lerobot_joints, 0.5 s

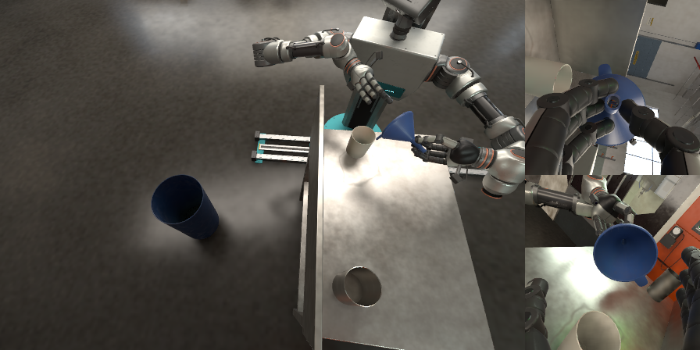R joints 101 41 -64 130 -124 46 -70, 459 31 719, 57 82 -8, 67 -41 62, 126, tips 0 -76 145, 23 74 147, 0 74 146, -23 74 147. L joints 81 51 -61 80 -28 69 -57, 593 188 713, 2 -99 -14, 13 -14 98, 13, tips 0 15 144, 23 -4 145, 0 -15 147, -23 -4 144. Torso joints 423. Base. Camera 1185 -12 1368, -38 -26 -89, -47 88 -6
{"right_j1.pos": 101.5, "right_j2.pos": 41.2, "right_j3.pos": -64.4, "right_j4.pos": 129.9, "right_j5.pos": -124.3, "right_j6.pos": 46.1, "right_j7.pos": -69.9, "right_grip.pos": 100, "right_thumb_x.pos": 0.0, "right_thumb_y.pos": -75.6, "right_thumb_z.pos": 144.9, "right_index_x.pos": 23.0, "right_index_y.pos": 73.8, "right_index_z.pos": 146.7, "right_middle_x.pos": 0.0, "right_middle_y.pos": 74.5, "right_middle_z.pos": 146.1, "right_ring_x.pos": -23.0, "right_ring_y.pos": 74.2, "right_ring_z.pos": 146.5, "left_j1.pos": 81.3, "left_j2.pos": 51.2, "left_j3.pos": -61.0, "left_j4.pos": 80.0, "left_j5.pos": -27.9, "left_j6.pos": 68.6, "left_j7.pos": -56.6, "left_grip.pos": 10, "left_thumb_x.pos": 0.0, "left_thumb_y.pos": 15.3, "left_thumb_z.pos": 144.4, "left_index_x.pos": 23.0, "left_index_y.pos": -3.9, "left_index_z.pos": 145.0, "left_middle_x.pos": 0.0, "left_middle_y.pos": -15.2, "left_middle_z.pos": 147.0, "left_ring_x.pos": -23.0, "left_ring_y.pos": -3.7, "left_ring_z.pos": 144.5, "t1.pos": 422.7, "forward.pos": 0.0, "left.pos": 0.0, "turn_left.pos": 0.0}

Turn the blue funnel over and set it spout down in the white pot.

{"right_j1.pos": 99.5, "right_j2.pos": 42.8, "right_j3.pos": -65.8, "right_j4.pos": 128.1, "right_j5.pos": -128.9, "right_j6.pos": 37.4, "right_j7.pos": -77.8, "right_grip.pos": 100, "right_thumb_x.pos": 0.0, "right_thumb_y.pos": -75.4, "right_thumb_z.pos": 145.0, "right_index_x.pos": 23.0, "right_index_y.pos": 73.1, "right_index_z.pos": 146.4, "right_middle_x.pos": 0.0, "right_middle_y.pos": 74.4, "right_middle_z.pos": 146.2, "right_ring_x.pos": -23.0, "right_ring_y.pos": 74.1, "right_ring_z.pos": 146.6, "left_j1.pos": 78.4, "left_j2.pos": 51.8, "left_j3.pos": -58.8, "left_j4.pos": 83.1, "left_j5.pos": -24.8, "left_j6.pos": 65.3, "left_j7.pos": -56.2, "left_grip.pos": 0, "left_thumb_x.pos": 0.0, "left_thumb_y.pos": 13.8, "left_thumb_z.pos": 144.4, "left_index_x.pos": 23.0, "left_index_y.pos": -5.9, "left_index_z.pos": 146.0, "left_middle_x.pos": 0.0, "left_middle_y.pos": -7.7, "left_middle_z.pos": 145.0, "left_ring_x.pos": -23.0, "left_ring_y.pos": -5.2, "left_ring_z.pos": 146.0, "t1.pos": 422.6, "forward.pos": 0.0, "left.pos": -0.2, "turn_left.pos": 0.0}
